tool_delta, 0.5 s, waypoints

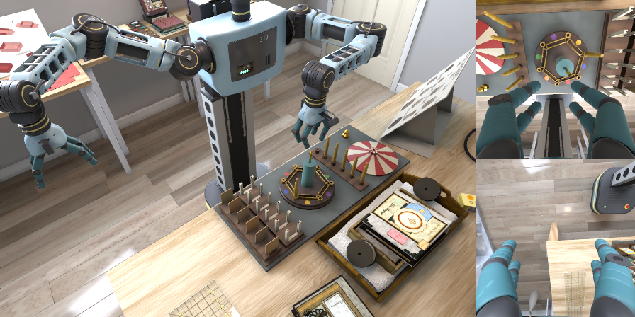R -487 544 538, 0 100 0, 84 0 55, 112, tips 19 -66 131, 19 66 131, -19 66 131, -19 -66 131. L 184 657 728, 0 100 -1, -84 -1 -55, 44, tips 19 30 131, 19 -30 131, -19 -30 131, -19 30 132. Base. Camera 870, -5 71 70, 100 7 0

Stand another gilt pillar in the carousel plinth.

R500500500500500500500 L447371567501499500501t500500500i500500500m500500500r500500500 B500500500
